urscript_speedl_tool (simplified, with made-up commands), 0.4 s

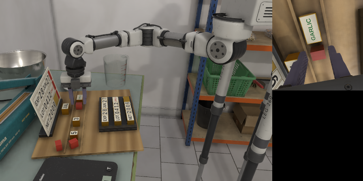R -219 475 782, 0 100 -1, 99 0 13, 38. Base. Camera 521, 2 47 88, 100 -3 0

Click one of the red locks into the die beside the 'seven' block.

speedl(in_tool([-0.001, 0.000, 0.023, 0.00, 0.00, 0.00]), a=5)
rq_move(223)
set_base([0.000, 0.000, 0.000])
